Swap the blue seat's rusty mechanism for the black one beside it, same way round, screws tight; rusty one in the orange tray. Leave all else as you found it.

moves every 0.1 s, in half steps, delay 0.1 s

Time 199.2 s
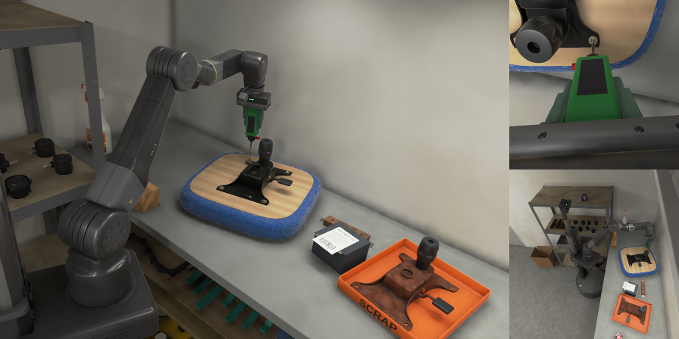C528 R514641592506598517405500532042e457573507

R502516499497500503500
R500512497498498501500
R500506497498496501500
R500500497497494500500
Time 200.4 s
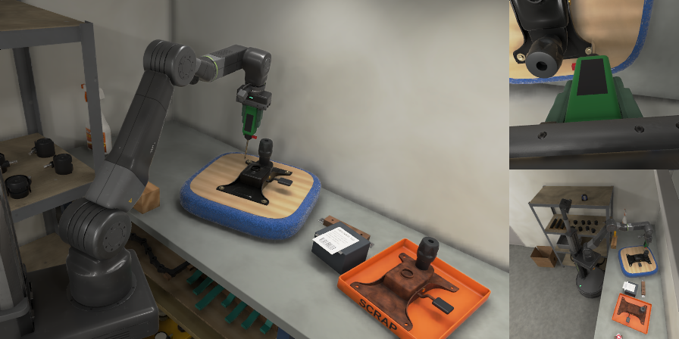C528 R512638585499598519408492538042e456568501

R523506481
R520504486
R515500490
R509498492
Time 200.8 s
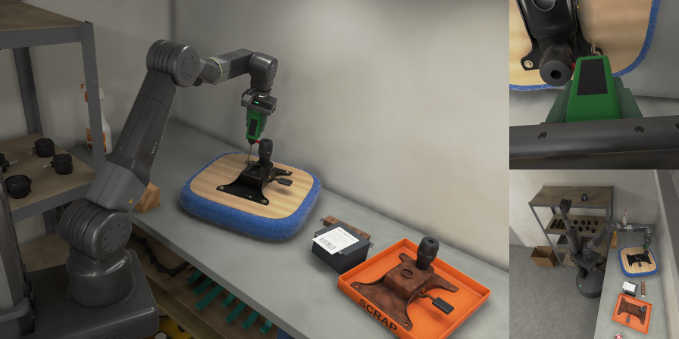C528 R516640581497598519409489540042e459567499

R508498494
hold
hold
hold
R492494499
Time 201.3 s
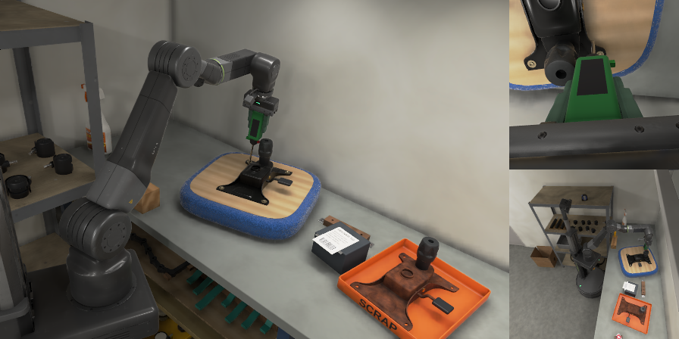C528 R517640581497598519409489540042e459568499

R484490503
R468484506
R456480503500496500500
R444478492500488500500
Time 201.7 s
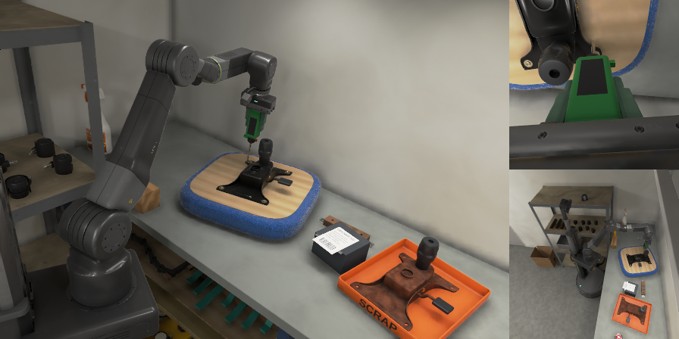C528 R514638582497598519409490540042e457567499

R435480479502480499500
R425488464500472497500
R419494453499466498500
R416498447499464498500
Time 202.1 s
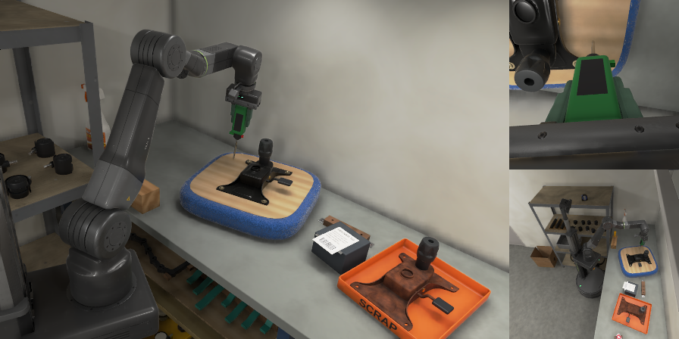C528 R500635579496598519404491526042e450560493

R415500449500462497500
R414500447500462497500
R415500449499464498500
R416500447499464498500
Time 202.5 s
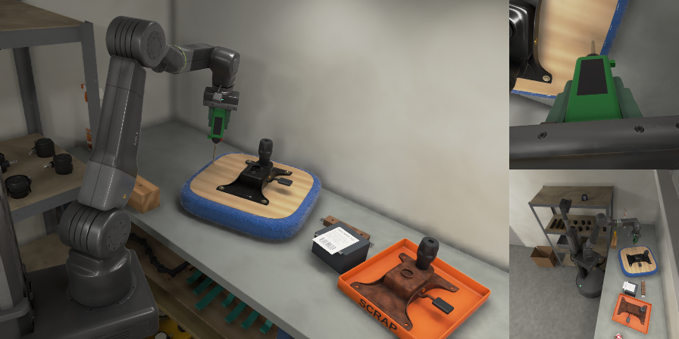C528 R482636568493598517400493498042e440552481

R416500447500464497500
R416500447500464497500
R415500449500462497500
R415500449500462497500
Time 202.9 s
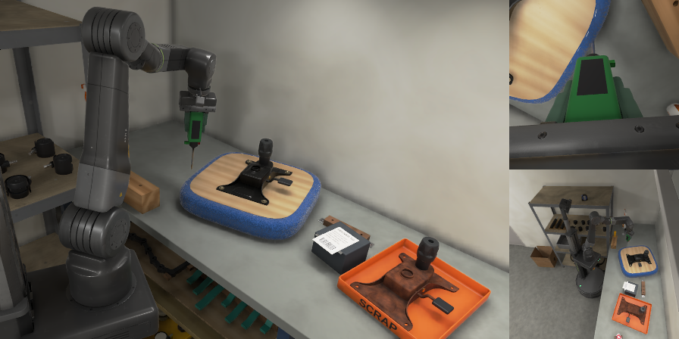C528 R463637557491598515404496472042e432547469

R416500447502464499500
R418500449502464499500
R418500449502464499500
R419502451502464499500
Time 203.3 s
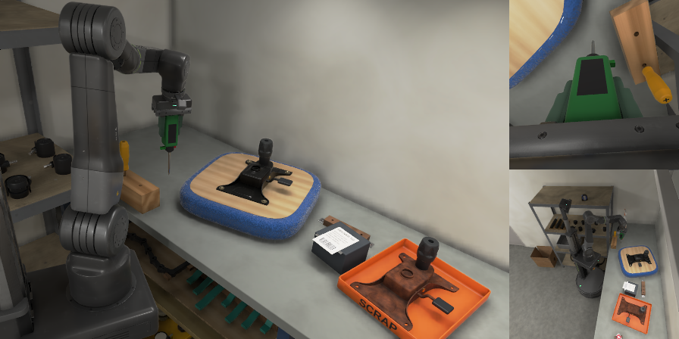C528 R445637547489599513416498446042e426544457

R424504454502466499500
R439506462502472499500
R456510472500480500500
R476510484500490500500
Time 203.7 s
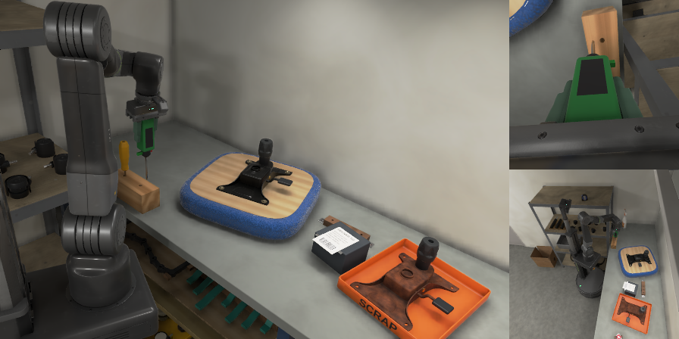C528 R428639537488599511432500427042e424543447

R491510492500496500500
hold
hold
hold
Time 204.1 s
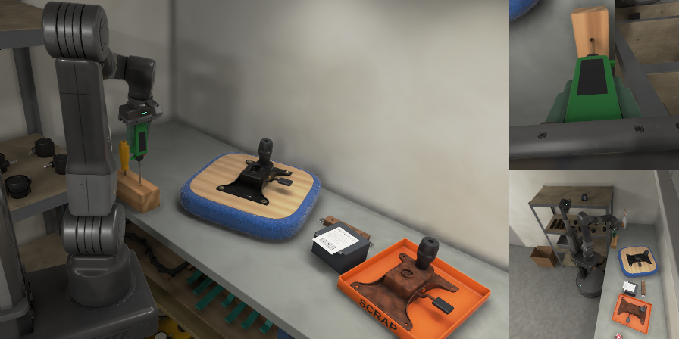C528 R425641535488599511436500423042e424543446

hold
hold
R503500500
hold
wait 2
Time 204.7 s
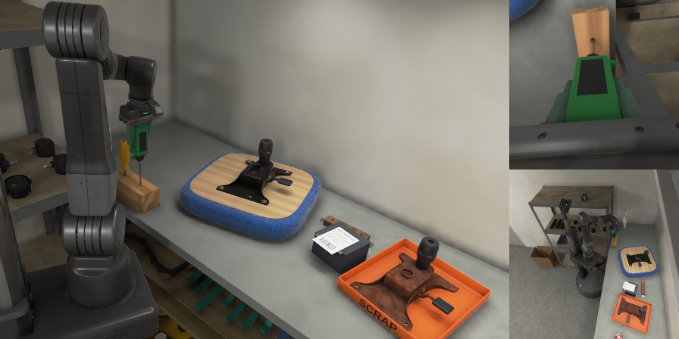C528 R425641535487599511436500423042e424543446

R502500499
R500502500
R500506500
R500508500
R500508500
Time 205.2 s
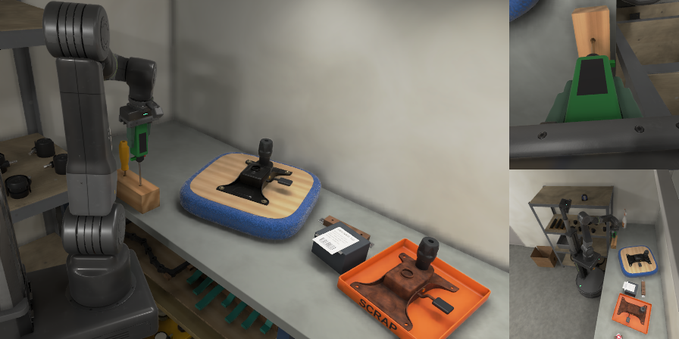C528 R425643536488599511436500423042e424543447

R500506500
hold
hold
hold
R500504497
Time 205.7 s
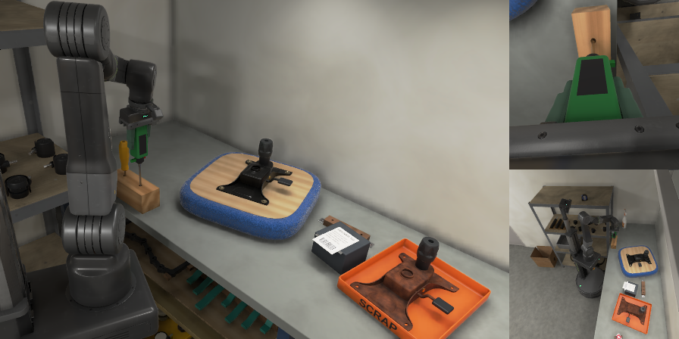C528 R425644536487599511436500423042e424543448

R502512499
R502524499
R502534499
R502540499
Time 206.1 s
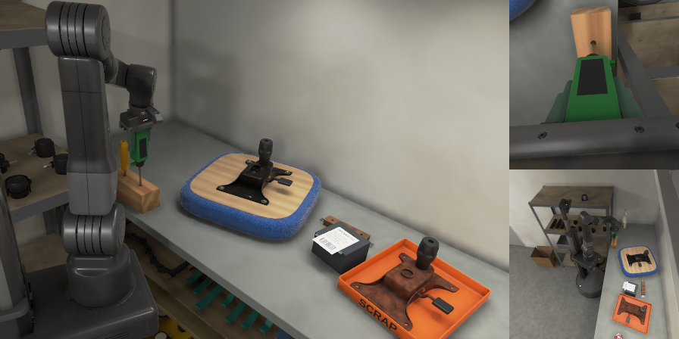C528 R425648536487599511436500423042e424543450

R502542499
R502536499
R500528497
R500516497
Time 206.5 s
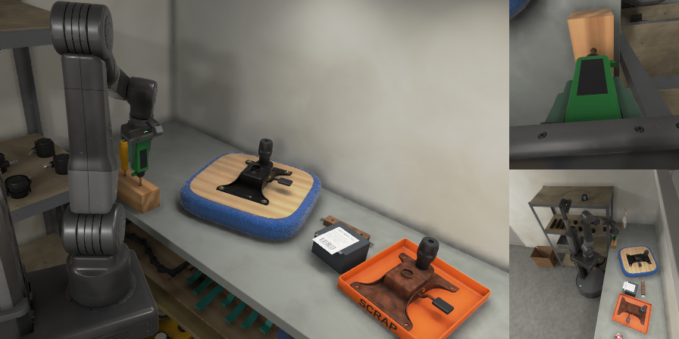C528 R425657536487599511436500423042e423544455

R502508499500500500530
R502502499
hold
hold
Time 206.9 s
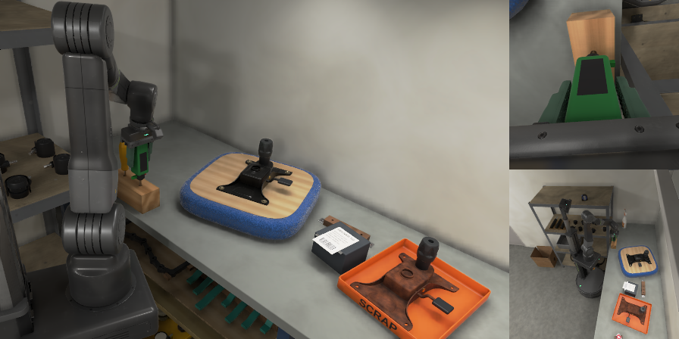C528 R425659536488599510436500423063e423544457

hold
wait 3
R502486496
R506468495
R511444491501500502500
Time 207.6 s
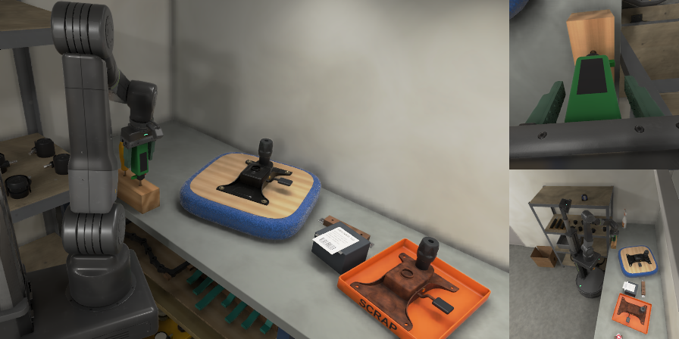C528 R425657536488599511436500423072e423544456

R514424488
R516416484
R514422483
R509438474
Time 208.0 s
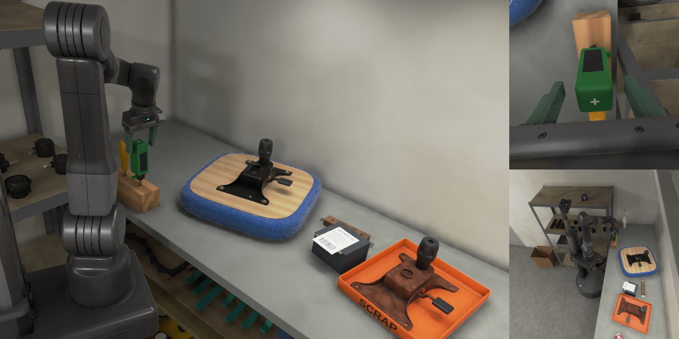C528 R428640533487598511436500423072e424543442

R503452461
R499460446
R498466439
R497476447
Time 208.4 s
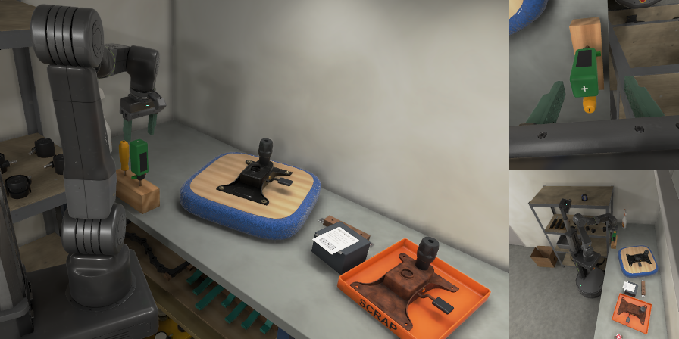C528 R428631526487599511436500423072e425543432

R499484464
R500492484
hold
R500500500
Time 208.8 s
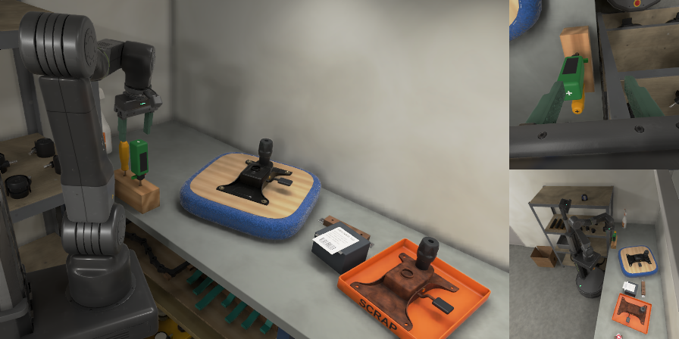C528 R428627517487598511436500423072e426544422

hold
hold
hold
hold
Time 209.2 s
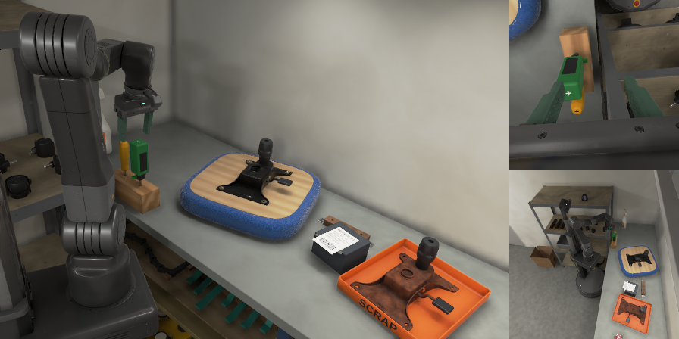C528 R428627517487599511436500423072e426544422

hold
hold
hold
hold
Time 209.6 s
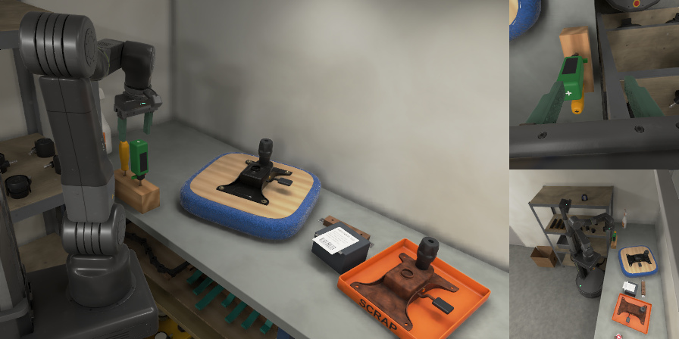C528 R428627518487599511436500423072e426544422

done
